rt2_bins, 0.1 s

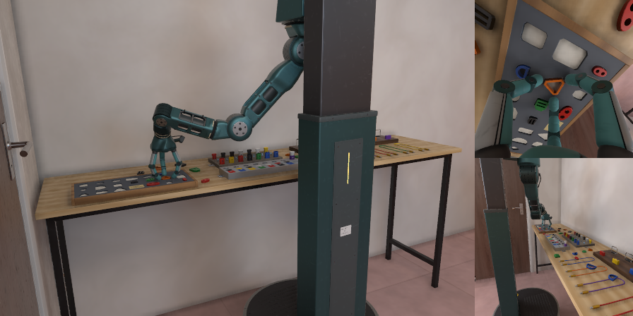R 305 450 38, 0 0 -100, -99 14 0, 45, tips 0 -30 153, 27 15 153, -27 15 152. Base. Camera -1042 831 426, 87 -44 -24, -46 -89 -3

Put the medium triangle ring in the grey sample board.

0 128 127 130 128 128 130 176 128 128 128 127 128 128 128 128 128 128 128 128
